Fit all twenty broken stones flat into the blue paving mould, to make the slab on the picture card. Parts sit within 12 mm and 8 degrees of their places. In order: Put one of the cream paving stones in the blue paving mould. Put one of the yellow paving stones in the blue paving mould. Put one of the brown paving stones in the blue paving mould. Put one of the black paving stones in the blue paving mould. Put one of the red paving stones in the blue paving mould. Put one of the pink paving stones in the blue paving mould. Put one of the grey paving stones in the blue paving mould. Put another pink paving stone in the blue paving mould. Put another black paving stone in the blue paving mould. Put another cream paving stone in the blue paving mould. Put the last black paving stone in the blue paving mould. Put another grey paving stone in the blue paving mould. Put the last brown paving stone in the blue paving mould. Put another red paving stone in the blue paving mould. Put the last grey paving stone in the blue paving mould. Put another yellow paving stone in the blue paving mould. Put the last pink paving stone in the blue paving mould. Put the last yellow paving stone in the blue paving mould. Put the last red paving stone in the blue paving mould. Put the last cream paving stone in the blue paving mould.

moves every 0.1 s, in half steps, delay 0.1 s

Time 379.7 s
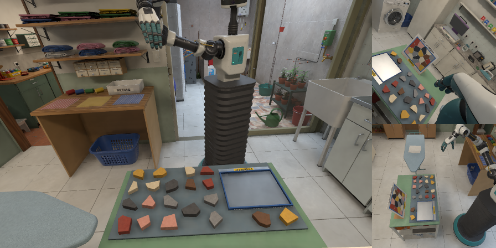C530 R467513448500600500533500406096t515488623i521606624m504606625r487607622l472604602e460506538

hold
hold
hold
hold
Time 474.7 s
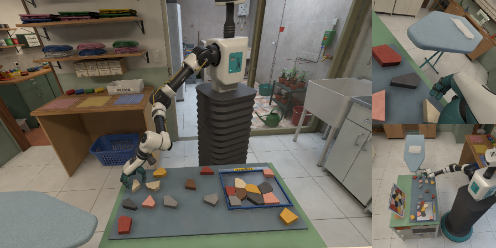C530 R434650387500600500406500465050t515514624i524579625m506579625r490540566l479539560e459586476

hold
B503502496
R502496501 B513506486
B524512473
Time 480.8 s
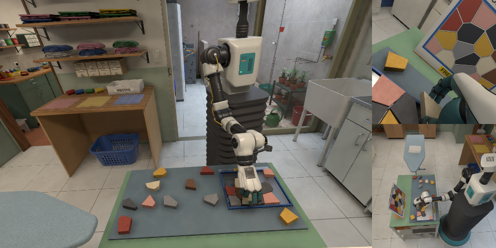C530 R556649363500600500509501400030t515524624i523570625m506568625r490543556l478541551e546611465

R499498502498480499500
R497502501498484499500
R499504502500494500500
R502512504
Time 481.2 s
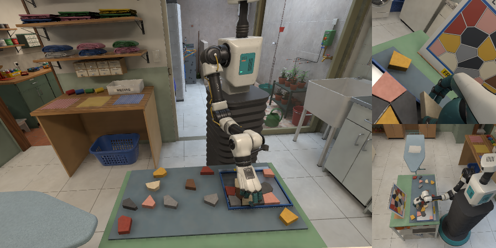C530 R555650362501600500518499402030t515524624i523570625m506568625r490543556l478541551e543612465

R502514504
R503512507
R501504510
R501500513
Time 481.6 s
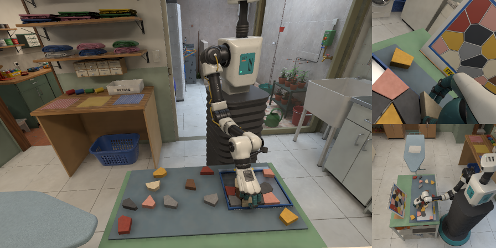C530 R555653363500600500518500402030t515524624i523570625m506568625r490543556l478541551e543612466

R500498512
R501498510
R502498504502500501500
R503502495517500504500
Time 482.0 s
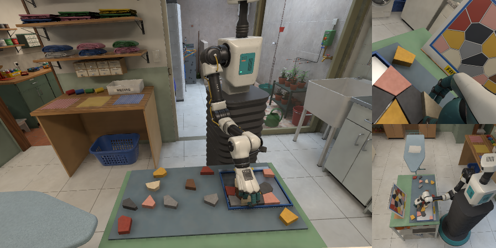C530 R555654365500600500518500402030t515524624i523570625m506569625r490543556l478541551e543613467

R503504488530500505500
R503504488532500506500t500512497i500492499m499496499
R503502492526500505500t500509498i500494499m499497499
R502500497515500503500t500503500i500498500m500499500
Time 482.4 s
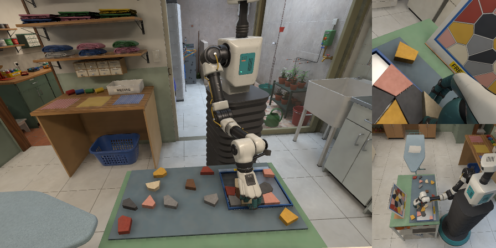C530 R555655363497598519518519403030t515524624i524570625m506568625r490543556l478541551e545608455

R500500500506500502500t501499500i499501500m501501500
R501500503t501497500i499504500m501504500
Rt501495500i499506500m500506500
Rt501494500i500508500m500506500r500498504l500500503
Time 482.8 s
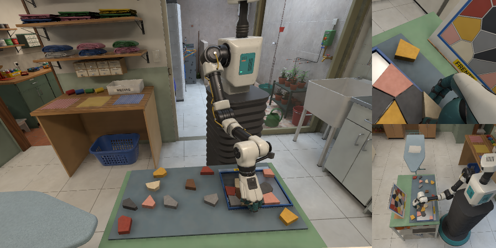C530 R555655363496597523518524404034t515522624i523571625m507571625r490543556l478541551e545607454

Rt500495500i500509500m500504500r500499504l500499503
Rt500498500i501502500r500498507l501498506
Rm500501500r500500504
Ri500497500r500500504l500500503
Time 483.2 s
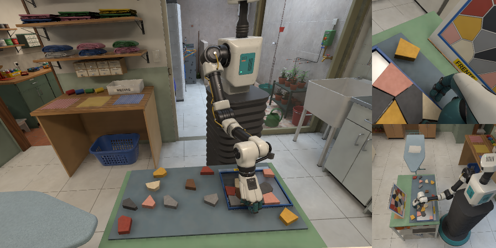C530 R555656363496597524518524404045t515517624i524579625m507576625r490541561l479540556e545607454

R502486504496500499500r500500502l500500502
R502468504488500497500r500500502l500500502
R492458505483500496500t500499500i500501500m500502500
R475458505482502498500r500499501
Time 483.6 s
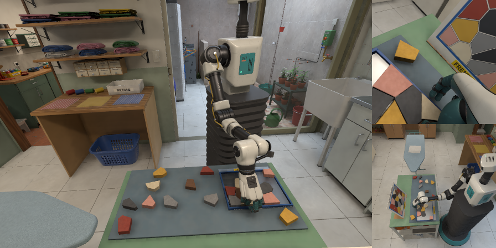C530 R555652363497598518518518403044t515517625i523576625m507576625r490541565l479539559e544608457

R448468507484506499500r500499501
R419484507485510497500i500501500
R392496508485512497500
R376498507485514497500
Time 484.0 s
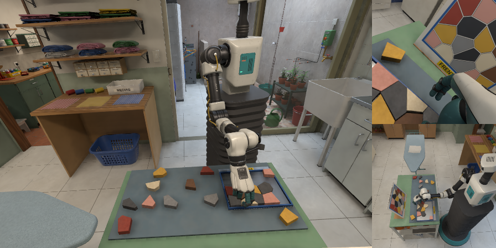C530 R542647364499600507513507401046t515516625i524578625m507578625r490540566l479540559e530612463

R369496507488516500500
R367496506493516500500
R367496506497514501500
R368498505500514500500
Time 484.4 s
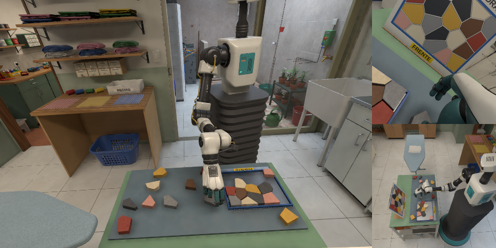C530 R515648364500600500502500400047t515516625i524578625m507578625r490540566l479540559e505610468

R368498505502516501500
R367496506500516500500
R367496506500516500500
R367496506499516502500
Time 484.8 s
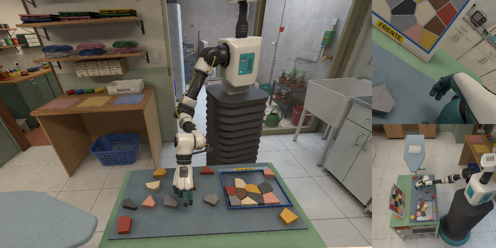C530 R487648365501600500492500400047t515516625i524578625m507578625r490540566l479540559e484599470

R365496505499516502500
R365498505500516500500
R368496505500516500500
R368496505499516502500
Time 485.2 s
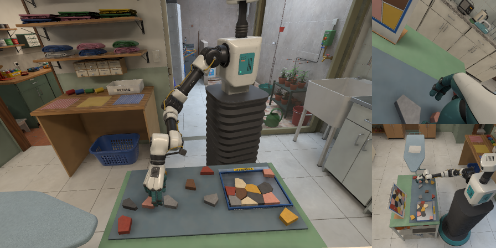C530 R459648366501600500480500402047t515516625i524578625m507578625r490540566l479540559e472588469

R375500505499514502500
R392508504499512502500
R420512503499510502500
R452512504502506501500
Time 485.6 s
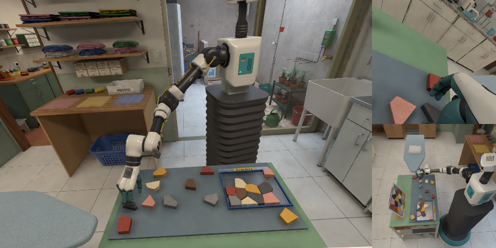C530 R434649367501600499471500404047t515516625i524578625m507578625r490540566l479540559e471584462

R478508505502504501500
hold
R502496501
hold
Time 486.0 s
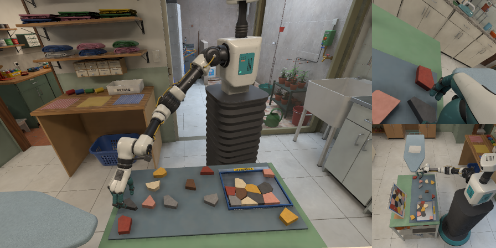C530 R429651367501600500469500405047t515516625i524578625m507578625r490540566l479540559e473583459

hold
R502508504
R502520504
R504524505
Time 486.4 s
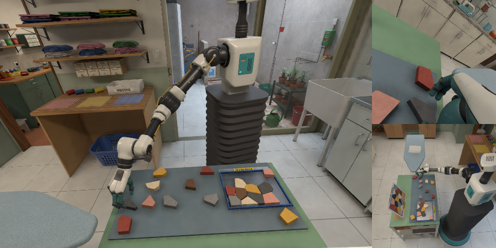C530 R429653367500600500469500405047t515516625i524578625m507578625r490540566l479540559e474584458

R505520503
R503514502
R504508501t500506500i500494500m500495500
R505504503t500512500i500488500m500488500
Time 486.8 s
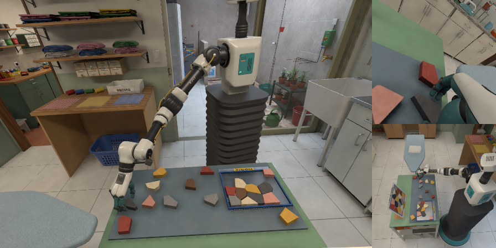C530 R429657367501600500469500405046t515516625i524578625m507578625r490540566l479540559e477585455

R505500503t500512500
R502498504i500493500m500492500
Rt500502499i500502500m500501499
Rt500508497i500500499m499499498r500500497l500500498
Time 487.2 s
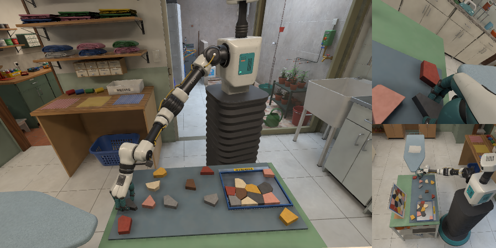C530 R429658367500600500469500405030t516524625i524568626m507569626r490540566l479540559e478585454

Rt500512497i499498499m499497498l501500497
Rt500510498i499496499r500500497
Rt500511498i499494499m500493499r500500497l501501498
R502492504r500500497l500500498
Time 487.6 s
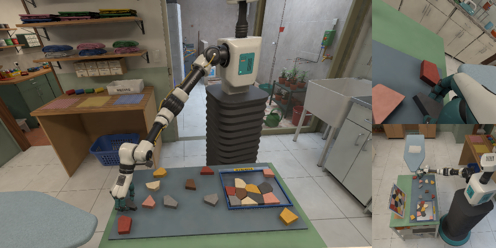C530 R429658367501600500469500405029t516526624i523569625m506570625r490540563l479540557e478585454

R502476504i500494499l500500498
R505458503t500512497m500493498r500500497l500500498
R518444505499496502500l500501498
R538444511500490500500
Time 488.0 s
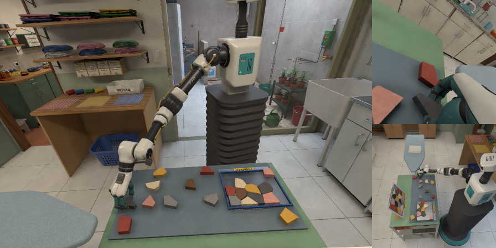C530 R429654367500600500469500405028t515526624i524568625m506570625r490540559l479540554e473584460

R568460516500480500500r500501498l500501498
R595480519500472500500
R618494524500466500500
R628494526499460497500r499501499l500501499
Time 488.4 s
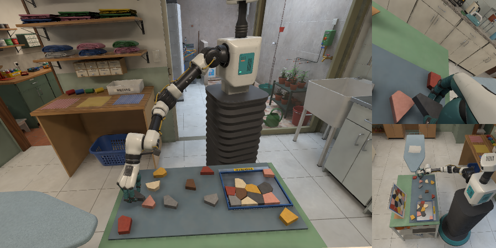C530 R444648370499600500484500401028t515526624i524568625m507570625r490541557l478541552e466582472

R635496528499458497500
R636496526501460498500
R636498526501460498500t501511497r500502499
R634498525501460498500
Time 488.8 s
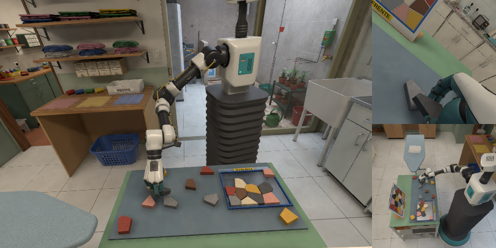C530 R471647376499600500512500401028t515526624i524568625m507570625r490542556l478542551e466584479

R634496525500458500500
R635496524500458500500
R632496524499460497500
R632498524499460497500
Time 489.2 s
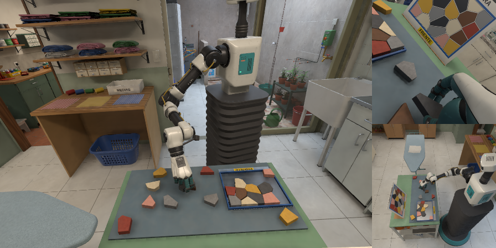C530 R498647381499600500540500408028t515526624i524568625m507570625r490543556l478542551e475595481

R634496525501460498500
R634496525500460500500
R632496524500460500500
R634498525500460500500
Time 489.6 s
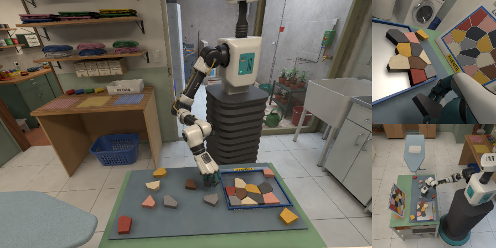C530 R525647386500600499564500423028t515526624i524568625m507570625r490543556l478542551e496609481

R634496525501460498500
R630496525501460498500
R615498522500464500500
R598500518500470500500
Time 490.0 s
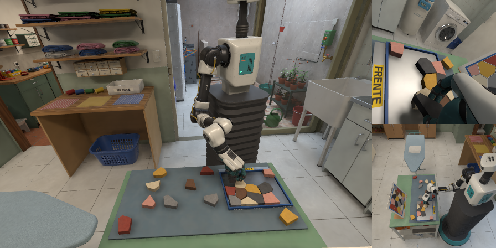C530 R552647391500600500583499445028t515526624i524568625m507570625r490543556l478542551e524616479

R567504515500480500500
R539504509500488500500
R518504505
hold
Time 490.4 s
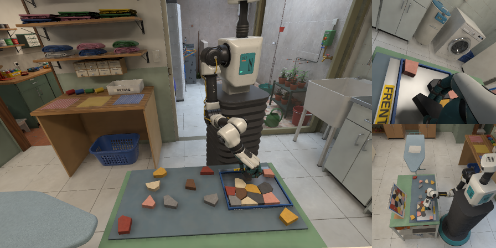C530 R564649394500600499590500456028t515526624i524568625m507570625r490543556l478542551e535616479

hold
hold
R502502501501502498500
R503510499
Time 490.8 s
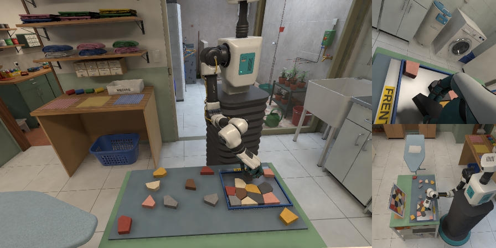C530 R564649394500600499590500456028t515526624i524568625m507570625r490543556l478542551e534616479

R503514499500502500500
R501514498
R500512500
R498510499
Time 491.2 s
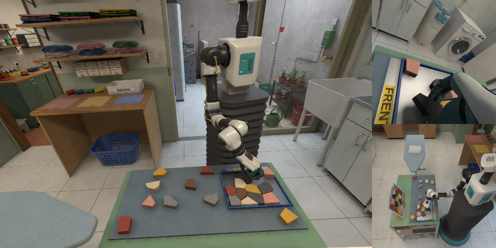C530 R564652393501600500589499455028t515526624i524568625m507570625r490543556l478542551e534617479

R500510500t502511498m499492497
R502512501
R502510501
R502508501t501509498i499497499m500495498
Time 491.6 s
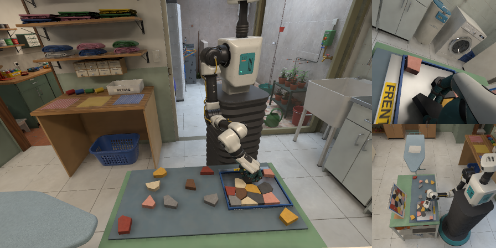C530 R564655393501600500589499455028t516525624i524568625m506569625r490543556l478542551e534617479

R502504501t500503500i500499500m500499500
R502502501t499499500i500501500m500501500
R502500501t499497500i500503500m500503500
Rt500495500i500505500m500505500
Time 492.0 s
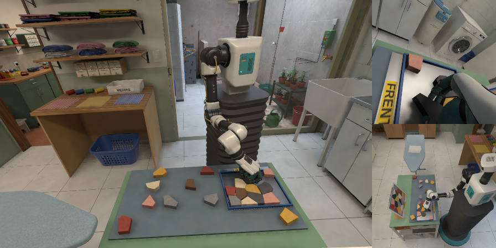C530 R564657393501600500589499455030t516524625i524568625m506570625r490543556l478542551e534617480

Rt499494499i500507500m500506500r500498504l501498503
Rt499496500m500504500l500499503
Rr500498507l500499504
R502488501r500500504l500499502
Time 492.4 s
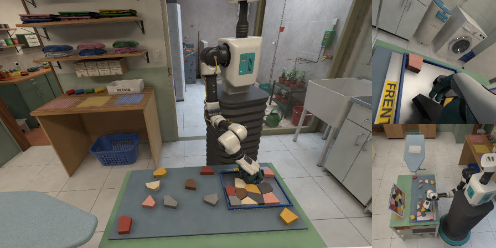C530 R564657393501600500589499455042t515518624i524575625m506576625r490541559l478541554e534617480

R502470501r500500502l501498504
R494456498500504500500t500494500i500505500m500505500r500500502l501499504
R480452494500510500500r500500502
R454462487502520501500r500500502l500500502
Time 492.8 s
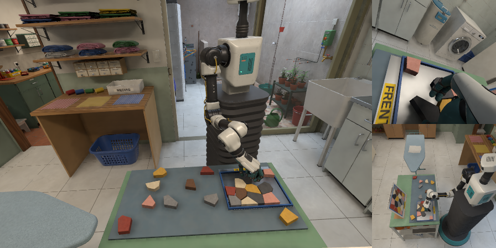C530 R563651393501600500588499453048t515515625i524578625m506578625r490541563l479539558e532617479

R425480480502532501500i500502500r500500502
R400494473500544500500
R385498471500550500500r500499501
R378498468500554500500
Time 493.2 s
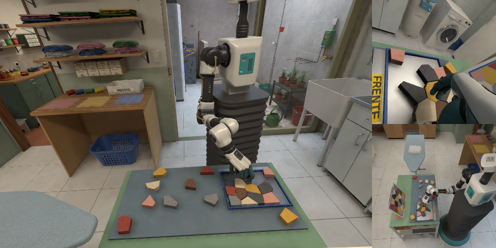C530 R546648388500600500574500433054t515512624i524581625m506581625r490541565l478539559e513615479

R379498466499554502500
R379498466499556502500
R379496466499556502500
R379498466500556500500
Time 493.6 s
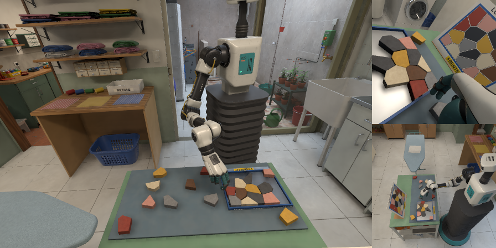C530 R520647381500600500542500409054t515512624i524581625m506581625r490540566l478539559e493607480

R377498465499554502500
R377498465499554502500
R376498467499556502500
R387502469500552500500
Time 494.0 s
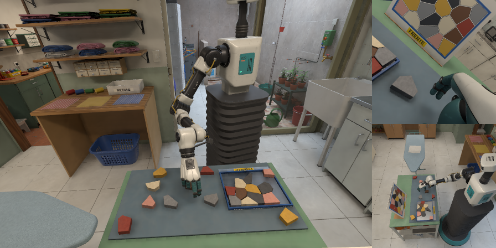C530 R494647374501600500504500400054t515512624i524581625m506581625r490540566l478539559e482600477

R399510472501546503500
R425514480501536503500
R454512487499522502500
R478508493499512502500
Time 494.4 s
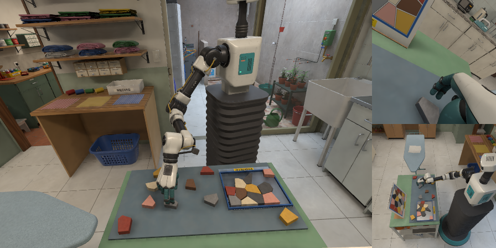C530 R475650368501600500475500403054t515512624i524581625m506581625r490540566l478539559e481598473

R494502498
hold
hold
R502510501
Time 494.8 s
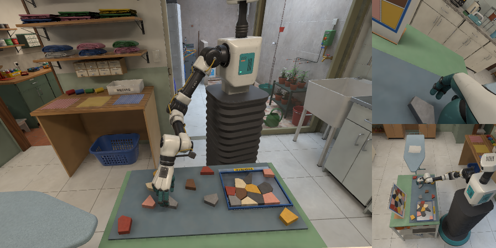C530 R473651368500600500472500404054t515512624i524581625m506581625r490540566l478539559e482598472

R501522503
R501526503
R502520501
R502516501500502500500
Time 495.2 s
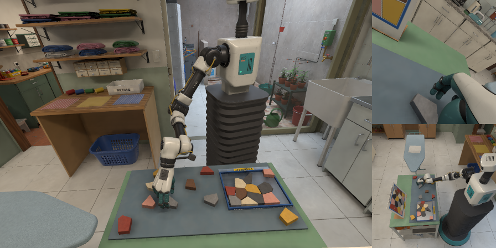C530 R473655368500600500472500404054t515512624i524581625m506581625r490540566l478539559e484600472

R502510501t500506500i500494500m500494500
R503506502500500500500t500512500i500488500m500488500
R503502499t500512500i500488500
R502500501t500511500i500490500m500490500
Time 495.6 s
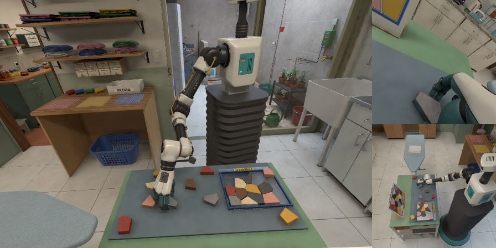C530 R473658368500600500471500404039t515519625i524573625m506573625r490540566l478539559e485601472

Rt500501499i500502500m500500499
Rt501507498i499501499m500499498r500500498l500500498
Rt501512497i499498499m500497498r500500497l501500497
R502498501t500511498
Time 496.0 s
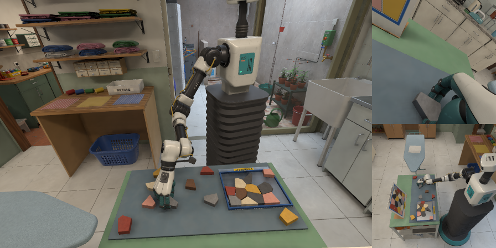C530 R473658368500600500471500404037t515521624i523572625m506573625r490540565l478539559e485601472

R502488501t500511498i500493499m500493499r500500497l501501497
R502470501t500511498m500492499r500500497
R507452500500504500500t500511498m500491498l500500498
R519444500500512500500r500500497l500500498
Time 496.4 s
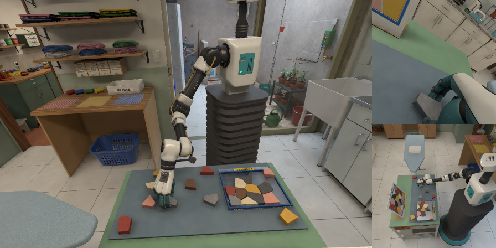C530 R473655368500600500471500404034t515522624i524570625m506572625r490540561l479540555e483599472

R538452501500522500500
R561472502500536500500t500512498r500501497l500501498
R578488501500550500500
R592496502502558501500
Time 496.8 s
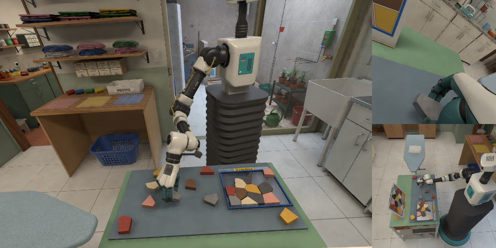C530 R481648368501600500453500412034t515522624i524570625m507572625r490540558l479540553e493605470

R597496501502560501500r499501499l500501499
R599498502502564501500
R599498502501564503500
R599498502501562503500r500501499l500501499
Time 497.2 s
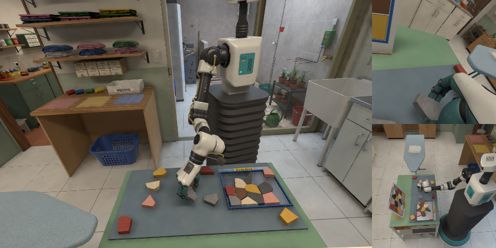C530 R500648369500600500420500441034t515522624i524570625m507572625r490541557l478541552e521611462

R600496503500562500500
R598496504500562500500
R598496504502562501500
R598496504502562501500
